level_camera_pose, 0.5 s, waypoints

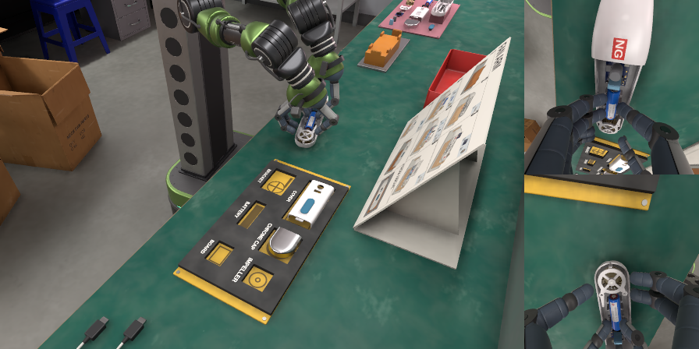R 104 570 803, 5 100 8, -95 2 31, 43, tips 0 -31 129, 12 30 130, -12 30 130. L 129 557 878, -19 95 -24, 95 12 -28, 13, tips 0 15 146, 12 -14 146, -12 -14 146. Base. Camera 603, 0 66 75, 100 0 0
R526642451505600508405502531043t500500500i500500500m500500500 L532639470481595476595512472013t500500500i500500500m500500500 B500500500

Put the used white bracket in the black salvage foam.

R526645451505600508405503531044 L532641470481595476595512472013
